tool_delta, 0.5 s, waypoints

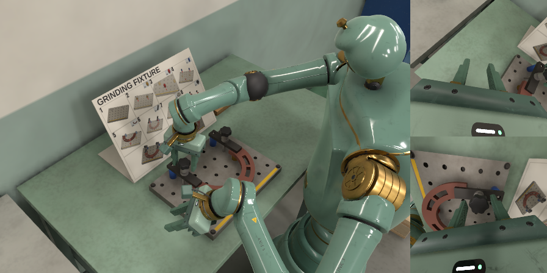R -34 836 741, -1 100 -1, -93 0 38, 50. L -54 803 524, -71 69 16, 23 1 97, 39. Base. Camera 960, 2 70 72, 100 -3 0

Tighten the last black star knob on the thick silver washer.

R500500500500500486460 L500500500 B500500500
